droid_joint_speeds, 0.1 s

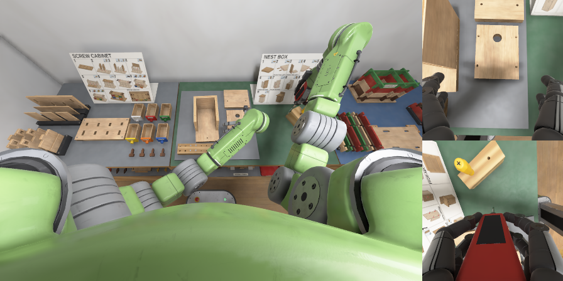R joints 25 18 78 16 120 147 -74, 547 -418 279, 1 -1 -100, -98 18 -1, 34, tips 19 -24 146, 18 26 145, -18 27 146, -18 -23 145. L joints -51 3 46 58 125 111 -77, 477 -162 121, 41 1 -91, 1 -100 0, 126, tips 18 89 137, 18 -88 137, -18 -89 137, -18 89 138. Torso joints 804. Base. Head 0 65. Camera 94 -4 788, 42 0 -91, 0 -100 0

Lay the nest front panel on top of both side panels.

[0.00, 0.00, 0.00, 0.00, 0.00, 0.00, 0.00, 0.85, 0.000, 0.000, 0.000, 0.000, 0.000, 0.000, 0.000, 0.000, 0.000, 0.000, 0.000, 0.000, 0.44, 1.40, -0.87, -1.23, 0.80, -0.12, -0.23, 0.00, 0.000, 0.000, 0.000, 0.000, 0.000, 0.000, 0.000, 0.000, 0.000, 0.000, 0.000, 0.000, 0.000, 0.000, 0.000, 0.00, 0.00, 0.00]
